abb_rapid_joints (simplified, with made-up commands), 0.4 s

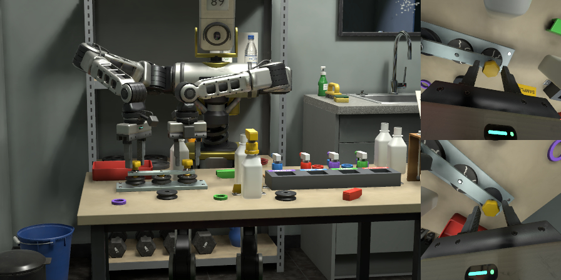R joints 115 42 -127 94 -73 70 163, 479 -239 79, 0 0 -100, 87 -50 0, 48. L joints 97 -5 -102 67 -79 81 -98, 457 -84 79, 0 0 -100, -20 98 0, 48. Torso joints 341. Base. Camera 2453 14 464, -99 -1 -16, -1 100 0
T_ROB_R: MoveAbsJ [114.5,42.2,-126.7,93.9,-72.6,69.9,162.7], v10, fine, tool0;
T_ROB_R: g_MoveTo 47.6;
T_ROB_L: MoveAbsJ [96.9,-4.7,-101.7,67.3,-78.8,81.4,-97.8], v10, fine, tool0;
T_ROB_L: g_MoveTo 48.1;
Set_torso [341.5];
Set_base [0.0,0.0,0.0];

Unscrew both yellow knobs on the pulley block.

T_ROB_R: MoveAbsJ [114.5,42.2,-126.7,93.9,-72.6,69.9,162.8], v10, fine, tool0;
T_ROB_R: g_MoveTo 11.7;
T_ROB_L: MoveAbsJ [96.9,-4.7,-101.8,67.5,-78.8,81.4,-98.0], v10, fine, tool0;
T_ROB_L: g_MoveTo 13.8;
